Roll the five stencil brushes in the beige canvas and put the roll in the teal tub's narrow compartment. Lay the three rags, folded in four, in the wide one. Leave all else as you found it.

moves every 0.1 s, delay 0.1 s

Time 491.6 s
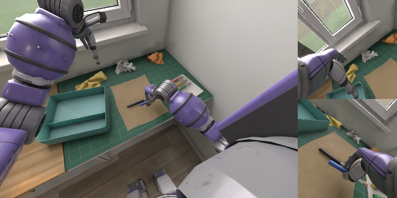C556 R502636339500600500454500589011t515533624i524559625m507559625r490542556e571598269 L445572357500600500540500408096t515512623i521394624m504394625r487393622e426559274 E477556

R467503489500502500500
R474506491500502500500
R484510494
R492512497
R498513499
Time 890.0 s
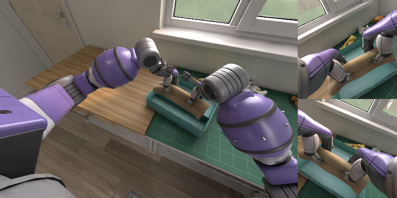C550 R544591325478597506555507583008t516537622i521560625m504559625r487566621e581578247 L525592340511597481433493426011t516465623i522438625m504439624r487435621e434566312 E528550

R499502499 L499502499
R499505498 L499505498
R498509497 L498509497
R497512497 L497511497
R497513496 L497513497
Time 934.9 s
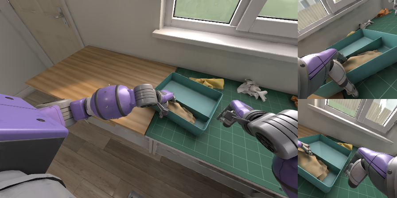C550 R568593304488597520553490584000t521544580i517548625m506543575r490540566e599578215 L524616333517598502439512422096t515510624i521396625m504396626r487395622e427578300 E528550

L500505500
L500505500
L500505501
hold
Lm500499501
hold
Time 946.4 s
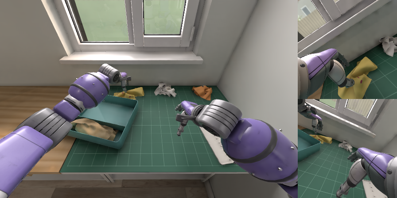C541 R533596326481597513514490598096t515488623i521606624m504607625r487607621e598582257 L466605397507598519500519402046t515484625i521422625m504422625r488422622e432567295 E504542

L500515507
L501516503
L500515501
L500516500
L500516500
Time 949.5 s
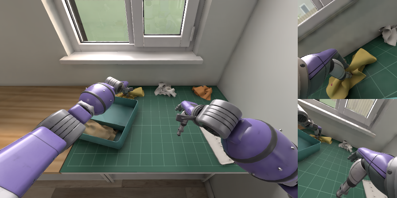C541 R533596326481597513514490598096t515488623i521606624m504607625r487607621e598582257 L466622400507598519501519402001t515463626i522447626m504446626r487449622e440569296 E504542

Lt501489497m500504498
Lt503475491i498514495m501508496
Lt504463483i497521491m501511494
Lt505460480i496523489m501512493
hold
Li497523489
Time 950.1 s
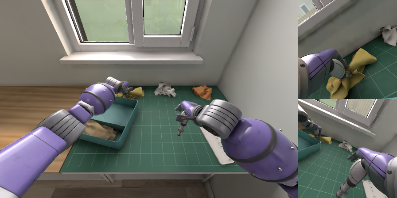C541 R533596326481597513514490598096t515488623i521606624m504607625r487607621e598582257 L466622400507598519500519402000t515462626i522448626m504448626r487452622e440569296 E504542

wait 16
R502499500501499501500t500511501i500495501m500494500r500494500 L501493499
R504497499502497501500t500516501i500489501m500489500r500488500 L503485498501500499500
R506496498503496502500t500516501i500488501m500488500r500488500 L505476497503501499500
R508495498503495503500t500513500i500488500m500488500r500488500 L507470496504501498500
R509494499504494504500t500512500i500488500m500488500r500488500 L508467496504501498500e484498497
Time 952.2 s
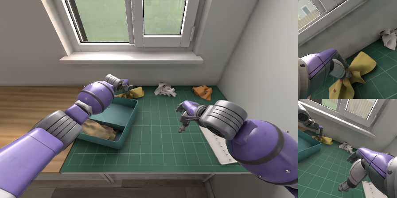C541 R535595325479597515511487599078t515502624i521595625m504597625r487596621e601581254 L467616399508597521500521402000t515462626i522448626m504448626r487452622e437570295 E504542

R509494499504493504500t500506500i500489500m500488500r500488500 L509466495504500497500e486497498
R509494499504494503500t500503500i500499500m500499500r500495500 L510468494504500497500
R510494499504494503500t500509500i500498500m500500499r500497500 L512468493504501497500
R509495499504494504500t500502500i500496500m500496500r500497500 L514472492504502498500
R509494500504495505500t500503500i500496500m500496500 L516472491504502498500
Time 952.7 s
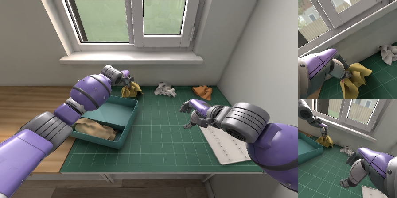C541 R539592325471594518501481598056t515514624i521584626m504586625r487583621e609576247 L472599397513595529500529404000t515462626i522448626m504448626r487452622e431569293 E504542

R509494500504496505500t500497500i500499500m500499500 L517475489503502497500
R510494500504497505500t500499500i500499500m500500501 L518476488503502497500
R510495501504497505500t500498500m500497500 L521477487503503497500
R509495501504496505500 L522478487503503497500
R509495501504496505500 L523479486502503497500
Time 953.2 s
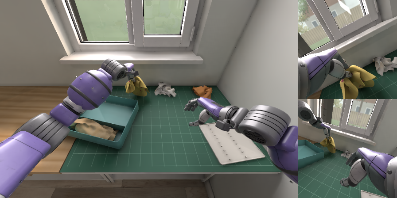C541 R544588325461589523495474596051t515515624i521580626m504582626r487580621e616570239 L482585391518592534498535406000t515462626i522448626m504448626r487452622e430569292 E504542

R510494501504497505500 L524480485502503497500e502498501
R509494502503497505500 L523481484503503497500
R508494502504496505500 L521482483503503497500
R506495503504496505500 L518485481503503497500
R505494503504496506500 L516486479502503497500
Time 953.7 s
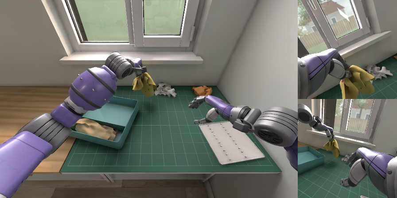C541 R548585326452584526491466594050t515514624i521580626m504579625r487580621e620563233 L494575383525589538495540408000t515462626i522448626m504448626r487452622e431570292 E504542

R504494504504495507500 L513489476501504496500
R503494504504494508500 L510491474500506494500
R502494505504493508500 L507494472499507494500
R502494506504493508500 L505495470499507494500
R501494508505493508500 L503498468499506493500e483508487
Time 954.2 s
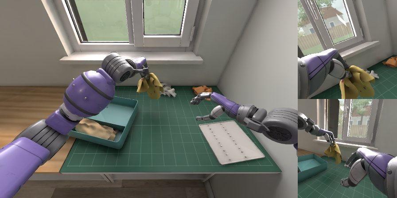C541 R549582328439575526487459590050t515514624i521580626m504579625r487580621e623557232 L500569371535586537491542410000t515462626i522448626m504448626r487452622e428573289 E504542

R500495508505494508500 L501500467499506493500
R498495506504494507500 L500501472499506495500
R498496504502495505500 L500500480500505497500
R499498502501498503500e496508501 L500500490500502498500
hold
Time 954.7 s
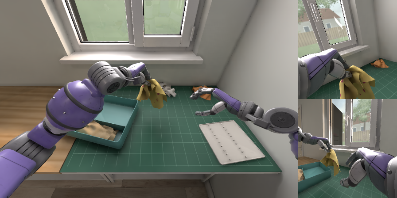C541 R549579331428565524483451585050t515514624i521580626m504579625r487580621e621561234 L502568356547582532486543411000t515462626i522448626m504448626r487452622e421577282 E504542

hold
hold
hold
R500500500
hold
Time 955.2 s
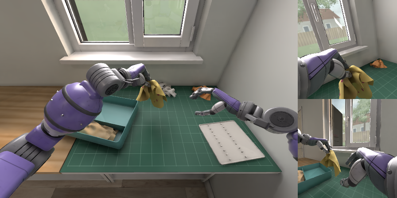C541 R549579332427564524484450585050t515514624i521580626m504579625r487580621e621561234 L502569355548582532486543411000t515462626i522448626m504448626r487452622e420578282 E504542

hold
hold
hold
hold
hold
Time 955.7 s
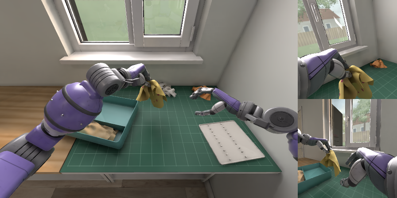C541 R549579332427564524484450585050t515514624i521580626m504579625r487580621e621561234 L502569355548582532486542411000t515462626i522448626m504448626r487452622e420577282 E504542

hold
hold
hold
hold
hold
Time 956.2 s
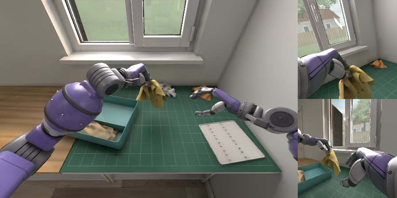C541 R549579332427564524484450585050t515514624i521580626m504579625r487580621e621561234 L502569355548582532486543411000t515462626i522448626m504448626r487452622e420577282 E504542

hold
hold
hold
R497501502503499500500t500504500i500495500m500496500r500496500 L499498501500501500500
R495502503506498501500t500505500m500495500r500495500 L498496502500503500500
R491503505510498501500t500501500i500499500m500499500 L496494504500504500500
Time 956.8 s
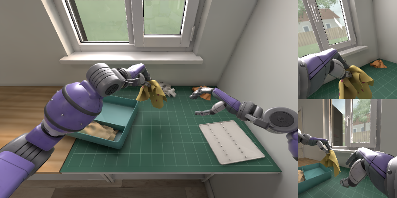C541 R548579332427564524483449584049t515515624i521579626m504578625r487579622e620562234 L502568355548582531486542411000t515462626i522448626m504448626r487452622e420577282 E504542

R489504507512497501500t500505500i500497500m500499500 L495493505500505500500
R488505508513497502500t500501500i500499500m500499500 L495492505500505500500
R488505508514497502500t500504500i500497500 L494492505500505500500
R488504508514497502500t500499500i500500499 L494492505500505500500
R488504508514497502500t500499500i500500499 L495491505500506500500
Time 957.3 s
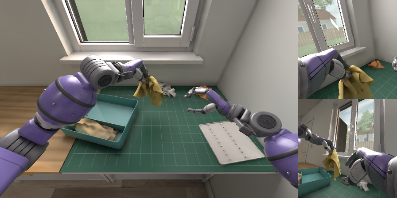C541 R543580336424556533481432571040t515520624i521574626m504575625r487575622e609580235 L499565357550582527478542412000t515462626i522448626m504448626r487452622e417573283 E504542

R488505508513497502500t500499500i500501500 L495492505500506500500
R488505508513497501500 L495492504500505500500
R488504508514497501500 L495492504500505500500
R488504508514497502500 L495492505500505500500
R488505509514497502500e472514513 L494492505500505500500
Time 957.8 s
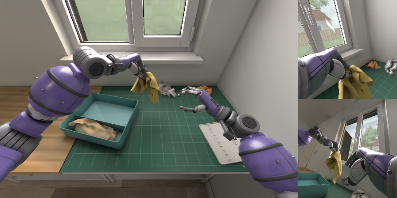C541 R536582340420544541480416551041t515519624i521575625m504574625r487575622e592594239 L497561359552582522470542415000t515462626i522448626m504448626r487452622e414568285 E504542

R488505509514497501500 L494493505500505500500
R488505509513497501500 L495492505500506500500
R487504509513497502500 L495491505500506499500
R488505509514497502500 L495492505500505499500
R488505508513497501500 L495492504500505500500
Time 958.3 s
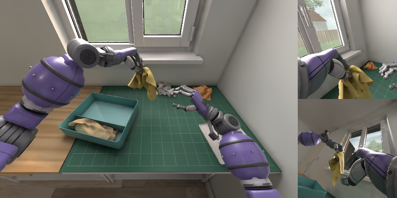C541 R530584345416530546481406527041t515519624i521575625m504574625r487575622e578600247 L494556361554582517461542418000t515462626i522448626m504448626r487452622e413564287 E504542

R491504507511498501500 L496493504500504500500
R493502505508499501500 L497495503500503500500
L499498501
R499501501
hold
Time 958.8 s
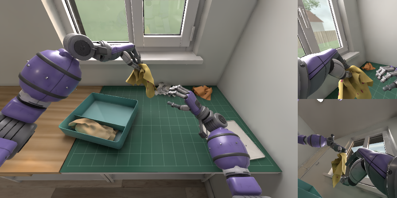C541 R525585348414520548482402510041t515519624i521575625m504574625r487575622e570600253 L492553363556582513457542420000t515462626i522448626m504448626r487452622e413562288 E504542

R500500500
hold
hold
L499501500
hold
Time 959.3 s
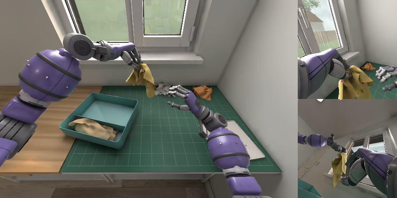C541 R525585348415521548482402510041t515519624i521575625m504574625r487575622e570600253 L492553363555582513457542420000t515462626i522448626m504448626r487452622e413562288 E504542

hold
hold
hold
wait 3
R497499502
R494498504
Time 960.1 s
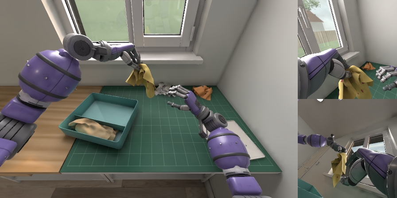C541 R525585348415521548482402510041t515519624i521575625m504574625r487575622e570600253 L492554363555582513457542420000t515462626i522448626m504448626r487452622e413562288 E504542

R491497506
R489496507500501500500
R487495508
R486495509500501500500
R486495509500502500500
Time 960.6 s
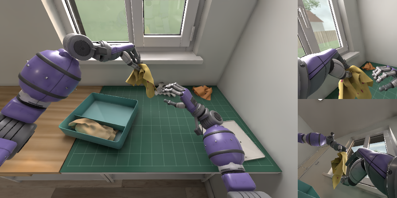C541 R521583351415521548482402510041t515519624i521575625m504574625r487575622e567599256 L492554363555582513457542420000t515462626i522448626m504448626r487452622e413562288 E504542

R487495508
R488495507
R490494507
R492494505
R494494504
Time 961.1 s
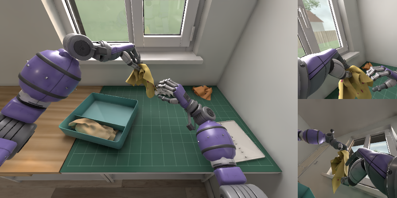C541 R514581355416521550482402511041t515519624i521575625m504574625r487575622e563598259 L492554363555582513457542420000t515462626i522448626m504448626r487452622e413562288 E504542

R495494503e501498503
R495494503e501498503
R495494503e500498503
R495494503
R496493503
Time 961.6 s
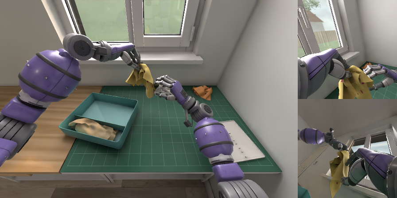C541 R511578357416521550482402511041t515519624i521575625m504574625r487575622e563597261 L492554363555582513457542420000t515462626i522448626m504448626r487452622e413562288 E504542

R497494502
R498494501
R498494501
R498494501
R499496500
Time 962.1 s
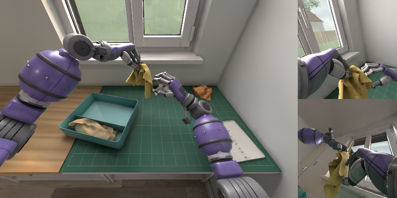C541 R510574358416521550482402511041t515519624i521575625m504574625r487575622e562597262 L492554363555582513457542420000t515462626i522448626m504448626r487452622e413562288 E504542

hold
hold
hold
hold
hold
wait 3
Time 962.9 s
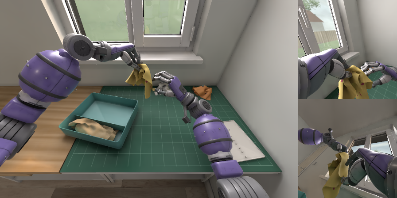C541 R509573358416521550482402511041t515519624i521575625m504574625r487575622e562596263 L492554363555582513457542420000t515462626i522448626m504448626r487452622e413562288 E504542

R500502500t500504500i500496500m500496500r500496500
R501504500t500505500i500495500m500495500r500495500
R501505500t500505500i500495500r500495500
R501505499t500504500i500495500m500495500r500495500
R501505499t500504500i500495500m500495500r500495500
R501505499t500504500i500495500m500495500r500495500
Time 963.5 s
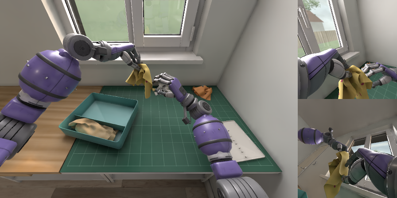C541 R510575358416521550482402511030t515524624i521569625m504569625r487569622e562597262 L492554363555582513457542420000t515462626i522448626m504448626r487452622e413562288 E504542

R501505499t500504500i500495500m500495500r500495500
R501505499t500504500i500495500m500495500r500495500
Rt500504500i500495500m500495500r500495500
Rt500505500i500495500m500495500r500495500
Rt500505500i500495500m500495500r500495500
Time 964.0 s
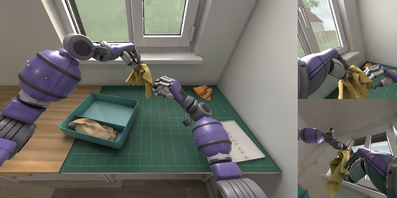C541 R510578358416521550482402511016t515530624i521561625m504561625r487561622e562597262 L492554363555582513457542420000t515462626i522448626m504448626r487452622e413562288 E504542

Rt500505500i500494500m500495500r500495500
Rt500505500i500494500m500495500r500495500
Rt500505500i500494500m500495500r500495500
Rt500505500i500494499m500495500r500495500
Rt500505500i500494499m500495500r500495500
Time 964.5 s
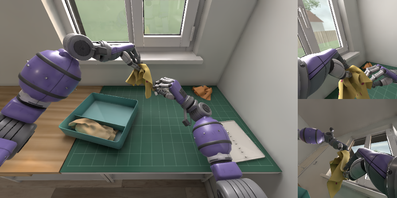C541 R510577358416521550482402511000t515538625i521553626m504553625r487553622e562597262 L492554363555582513457542420000t515462626i522448626m504448626r487452622e413562288 E504542

Rt500506500m500495500r500495500
Rt500507500
Rt500508499
Rt501510497i499494498m500497499
Rt502518494i499490496m500495497
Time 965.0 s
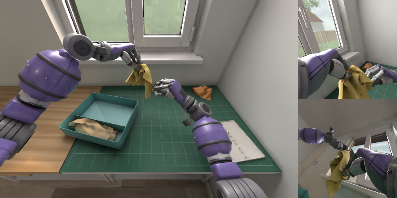C541 R510577358416521550482402511000t514540626i521550626m504548626r487547622e562597262 L492554363555582513457542420000t515462626i522448626m504448626r487452622e413562288 E504542

Rt502524491i498487494m501494496
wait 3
Rm500494497
hold
hold
R501499500500501499500
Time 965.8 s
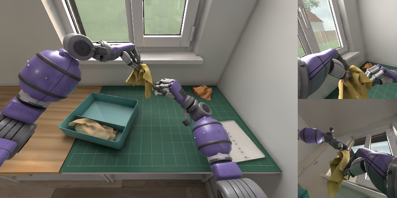C541 R510577358416521550482402511000t513542625i520551626m505547625r487547622e562597262 L492554363555582513457542420000t515462626i522448626m504448626r487452622e413562288 E504542

R503498499
R506496497499500498500
R508494495498500498500
R508492495497500498500
R508492495497500498500
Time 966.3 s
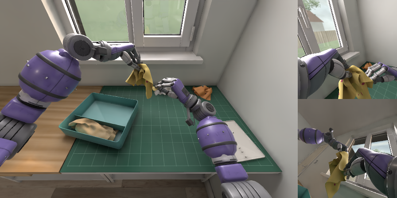C541 R513576356417524550480403513000t513542625i520551626m504547625r487547622e565597260 L492554363555582513457542420000t515462626i522448626m504448626r487452622e413562288 E504542

R509492494498500497500
R509493494498500497500
R509493494498500497500
R509493495498500498500e517496497
R509492495498500498500
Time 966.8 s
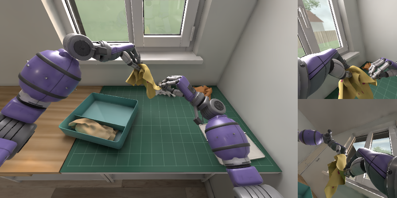C541 R517572353418530549475405517000t513542625i520551626m504547625r487547622e572597258 L492554363556582513457542420000t515462626i522448626m504448626r487452622e413562288 E504542

R509492495498500498500
R509492495498500497500
R508493495497500497500
R507494496
R505496497499500499500
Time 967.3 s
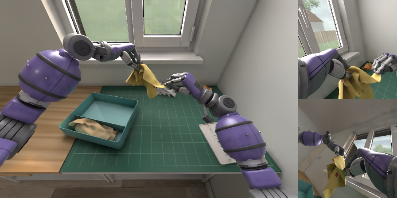C541 R522568351420536548471407521000t513542625i520551626m504547625r487547622e580594256 L492554363556582513457542420000t515462626i522448626m504448626r487452622e413562288 E504542

R503498498
R501499499
hold
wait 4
R500496500498501499500 L501503498500501500500
R499492499497501498500 L501506497500501499500
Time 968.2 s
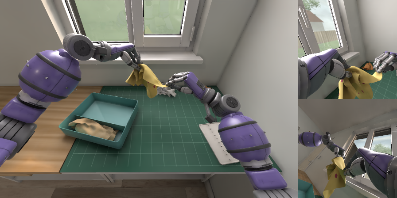C541 R523567350420537547470407521000t513542625i520551626m504547625r487547622e582593256 L492554363555582513457542420000t515462626i522448626m504448626r487452622e413562288 E504542

R499485498496503497500 L502510496499501498500
R499482498494504496500 L503513495499501498500
R499479498493504495500 L504516494498501498500
R498478498493504495500 L504516493498502498500
R498478498493504496500 L504515494499502497500
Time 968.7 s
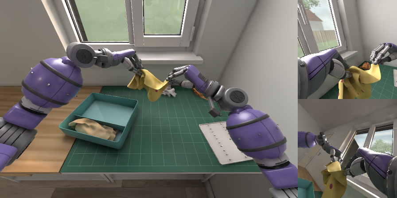C541 R523560349425546548466411531000t513542625i520551626m504547625r487547622e592587257 L493559361558581511456542420000t515462626i522448626m504448626r487452622e413566285 E504542

R498479498493504496500e529465508 L504515494499501497500e497507493
R499483498494503497500 L503513495499501498500
R500488498496502498500 L502508497499501499500
R500495499498501499500 L501505499
R500499500
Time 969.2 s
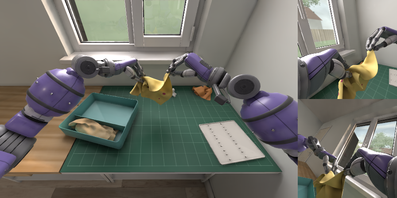C541 R522551348431555547462418542000t513542625i519551626m504547625r487547622e604572260 L495566358561579508456542421000t515462626i522448626m504448626r487452622e412569282 E504542

hold
hold
hold
hold
Lt504462481i497522490
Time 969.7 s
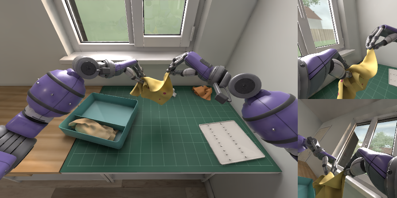C541 R522551348431556547462418543000t513542625i519551626m504547625r487547622e604572261 L495566358561579508456542421000t515462626i522448626m504448626r487452622e412569282 E504542

Lt503477489i498511495m500502497r499492501
Lt501503498i499490500m499486500r499479501
Lt500521499i500480499m500481500r500475501
Lt500525500i500476499m500478500r500477500
Lt500520500r501489498
